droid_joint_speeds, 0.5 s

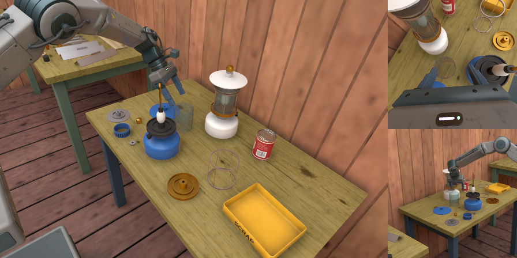R joints -4 55 20 69 -57 63 -75, 741 55 158, 26 -48 -84, -87 -49 1, 77. Torso joints 403. Base. Camera 257 -586 661, 52 58 -63, 77 -64 5

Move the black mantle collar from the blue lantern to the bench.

[-0.02, -0.55, 0.03, 0.76, 0.09, -0.05, 0.34, 0.71, 0.000, 0.000, 0.000, 0.000]
